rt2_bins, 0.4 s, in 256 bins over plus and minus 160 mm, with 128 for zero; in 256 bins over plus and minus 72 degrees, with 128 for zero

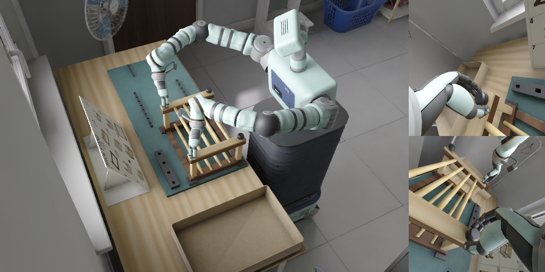R 600 -218 203, 0 0 -100, 25 97 0, 33, tips 13 17 104, 18 62 106, 3 62 105. L 600 91 203, 0 0 -100, -50 -87 0, 32, tips 12 -17 104, 17 -62 105, 4 -62 105. Base. Camera 1005 1002 1489, -29 -58 -76, -90 43 1

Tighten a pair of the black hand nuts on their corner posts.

0 128 129 129 128 128 128 150 128 128 128 128 128 128 128 128 128 127 128 128 128 128 128 152 128 128 128 128 128 128 128 128 128 128 128 128
